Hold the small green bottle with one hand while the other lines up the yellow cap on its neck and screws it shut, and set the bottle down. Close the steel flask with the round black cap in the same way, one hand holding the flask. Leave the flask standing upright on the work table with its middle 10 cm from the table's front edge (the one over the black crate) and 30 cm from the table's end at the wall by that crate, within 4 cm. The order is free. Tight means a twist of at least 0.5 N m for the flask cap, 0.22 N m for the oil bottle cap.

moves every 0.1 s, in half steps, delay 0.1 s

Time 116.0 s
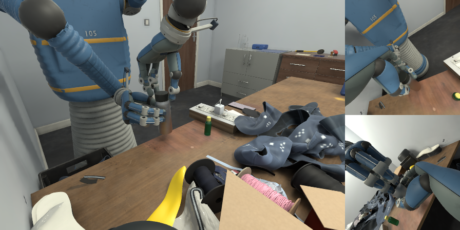C527 R488575407596514475475501403049t527531698i542606700m512607699r482569590e405494395 L488556408500600498572499431072t527474698i542377700m511376699r482435605e496435473

L508426523500484500500
R492496492500504500500 L517434537500472500500
R482498472500510500500 L526450549500460500500
R468500447501516502500 L530462556501454502500
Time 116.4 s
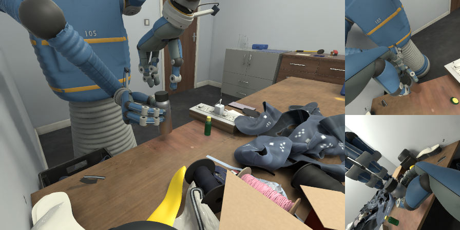C527 R487575407596514475474501403049t527531698i542606700m512607699r482569590e405494395 L490545411501600497577497436071t527474698i542377700m511377699r482435606e498426478

R455502421501522502500 L533470559501452504500
R446502403501528502500 L533472559501452504500
R439502395501532502500 L533472559501452504500e543468571
R438502391501532502500 L531472558501452502500e539468572
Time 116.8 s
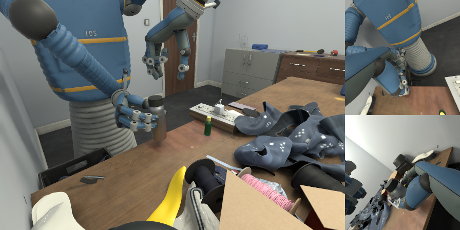C527 R481576394592516463463501407049t527531698i542606700m512607699r482569590e400494390 L495540420502600497592497460071t527474698i542377700m511377699r482435606e507417492

R438502393501532502500t501535492i498486496m499486496 L531472560502452501500e535468573
R443504402501530502500 L531472558502452501500e534472576
R455508421501528502500 L530474556501454502500e531476574
R466514445500520500500 L527476551501460502500e524482564
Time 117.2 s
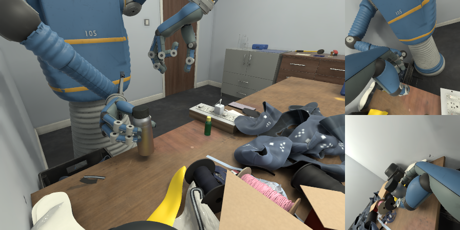C527 R469577373582517446445501417049t525532698i541606700m511608700r482569590e391495382 L502535431502600498600498492071t527474698i542377700m511377699r482435606e514406512

R478520467500512500500 L522480540501470502500e517488547
R486524481 L511486526501480502500
R493526491 L504492513
R495522497 L499496504
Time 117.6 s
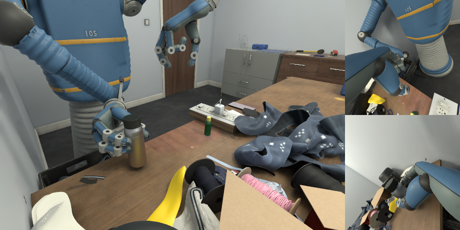C527 R466581367578517440439501421049t525532698i541606700m511608700r482569590e389498382 L506532437502600498600499510071t527474698i542377700m511377699r482435606e516403520

hold
hold
hold
Rt502526495i499489497m499488496
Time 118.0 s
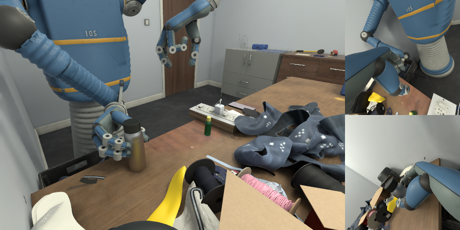C527 R466584366578517440439501421049t526532698i541606700m511608700r482569590e389500383 L506532438501600498599499511071t527474698i542377700m511377699r482435606e516403520

Rt501509499i500496499m500496499
Rt500499500i500501500m500501500
Rt500498500i500502500m500502500 L496496501
Rt499497500i499503500m500503500
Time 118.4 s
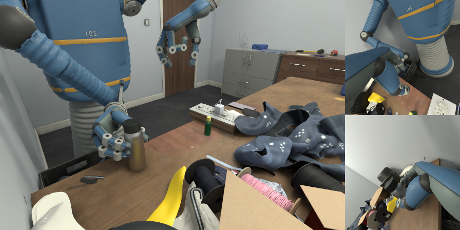C527 R466584366578517440439501421053t526530698i542608700m511609700r482569590e389500383 L506532438501600498599499511071t527474698i542377700m511377699r482435606e516403520

Rt499496500i499504500m500504500
R498498501t500490500i500516500m500514500r500497507
Ri501517500m500516500r500498508
Rt501497500i501513500m500512500r500499510
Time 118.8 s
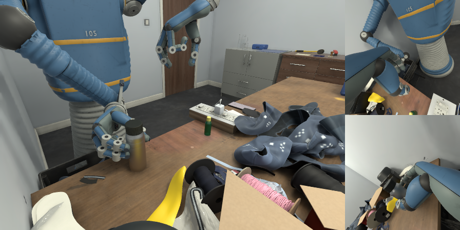C527 R466584366578518440439501421063t525525698i541614700m511615700r482568591e389500383 L506532438501600498599499511071t527474698i542377700m511377699r482435606e516402520

Rr500499509
Rr500498508
hold
R495496504r500499503
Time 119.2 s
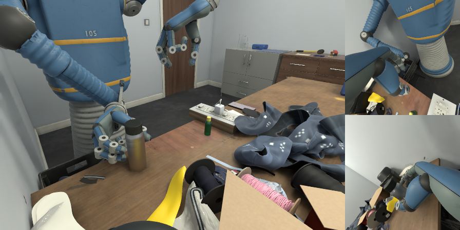C527 R466584366578518440439501421079t526522698i542627700m511627700r482565603e389500383 L506532438501600498599499511071t527474698i542377700m511377699r482435606e516402520

R479494514
R462490527
R449486539e517484508
R444482545e564448534
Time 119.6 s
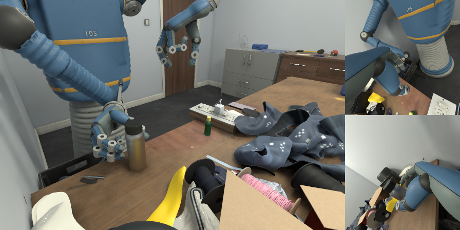C527 R462583369578518440439501421079t526522698i542627700m511627700r482564606e389499382 L506532438501600498599499511071t527474698i542377700m511377699r482435606e516402520

R445474549499506498500e609416569
R445464547498518501500e624408592
R450454543498526501500e610418596
R458454537499528502500e580436577
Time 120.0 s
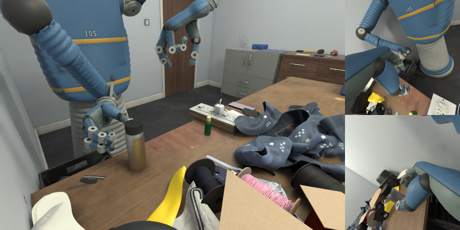C527 R452579377577517438437501422079t526522698i542627700m511627700r482564606e407485395 L506532438501600498599499511071t527474698i542377700m511377699r482435606e516402520

R468464528499522502500e550456552
R481478514e528478532
R491490505500508500500
hold
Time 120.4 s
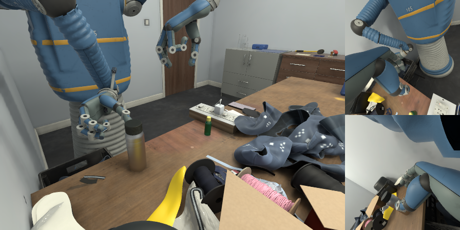C527 R447574381570518431430500429079t526522698i542627700m511627700r482564606e413479402 L506532438501600498599499511071t527474698i542377700m511377699r482435606e516403520

hold
R498496501
hold
hold
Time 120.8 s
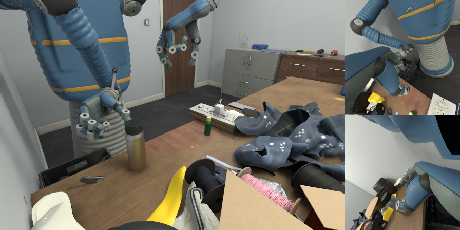C527 R447574381569518430429500430079t526522698i542627700m511627700r482564606e413479402 L506532438501600498599499511071t527474698i542377700m511377699r482435606e516403520

hold
hold
hold
hold
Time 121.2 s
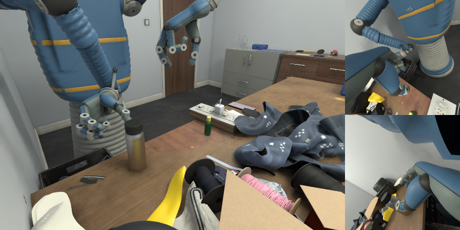C527 R447574381569518430428500430079t526522698i542627700m511627700r482564606e413479402 L506532438501600498599499511071t527474698i542377700m511377699r482435606e516403520

hold
hold
hold
hold
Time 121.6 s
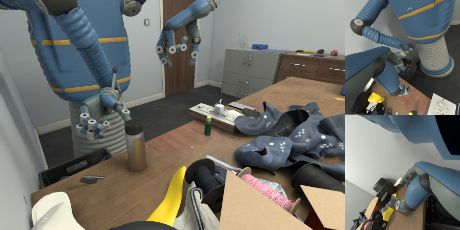C527 R447574381569518430428500430079t526522698i542627700m511627700r482564606e413479402 L506532438501600498599499511071t527474698i542377700m511377699r482435606e516403520

hold
hold
hold
hold
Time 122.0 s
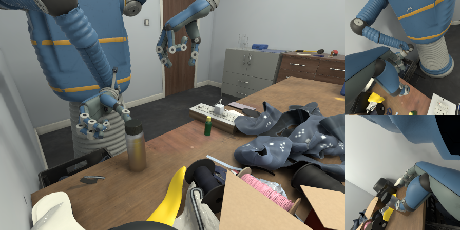C527 R447574381569518430428500430079t526522698i542627700m511627700r482564606e413479402 L506532438501600498599499511071t527474698i542377700m511377699r482435606e516403520

done
